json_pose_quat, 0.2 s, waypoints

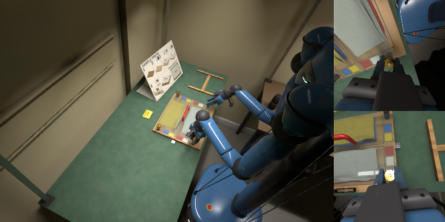R 436 -277 53, 58 14 -80, 22 -97 0, 28. L 385 63 46, 0 1 -100, -89 46 1, 27. Base. Camera 265 770 1069, 28 -59 -75, -85 -52 9
{"right": {"position": [0.436, -0.277, 0.053], "rotation": [0.037, -0.944, -0.107, -0.311], "gripper": 0.028}, "left": {"position": [0.385, 0.063, 0.046], "rotation": [0.000, -0.521, 0.854, 0.004], "gripper": 0.027}, "base": [0.000, 0.000, 0.000]}

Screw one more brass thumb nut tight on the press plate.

{"right": {"position": [0.435, -0.277, 0.053], "rotation": [0.035, -0.944, -0.107, -0.311], "gripper": 0.000}, "left": {"rotation": [0.001, -0.371, 0.929, 0.004], "gripper": 0.020}}
